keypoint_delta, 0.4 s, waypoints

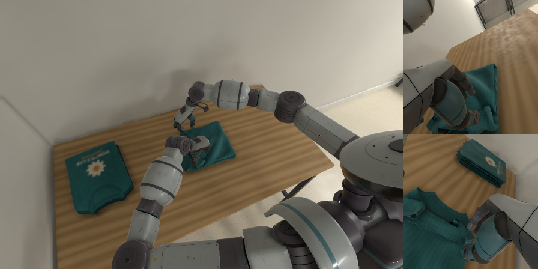R -58 964 757, 17 98 8, -90 19 -39, 37, tips 21 29 153, 29 87 155, 6 87 155. L 27 964 580, 7 100 7, -67 10 -73, 37, tips 21 -29 153, 30 -87 155, 6 -87 155. Base. Camera 1080, 2 81 59, 100 -3 0

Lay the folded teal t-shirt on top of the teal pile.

R553476525493505496483500493t500500500i500500500m500500499 L553475533503491458455510475t500500500i500499500m500500500 B500500500
